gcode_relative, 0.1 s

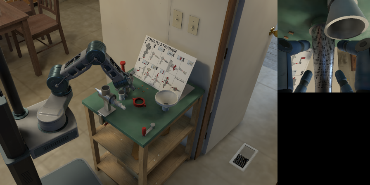R 609 136 864, 42 64 -65, -34 77 54, 86, tips 0 -52 157, 52 0 157, 0 52 157, -53 0 157. Base. Camera -181 -1088 2031, 45 61 -66, 81 -59 0

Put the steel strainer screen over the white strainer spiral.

G91 G1 X0.0 Y0.0 Z0.0 A0.0 B0.0 C0.0 S75.0
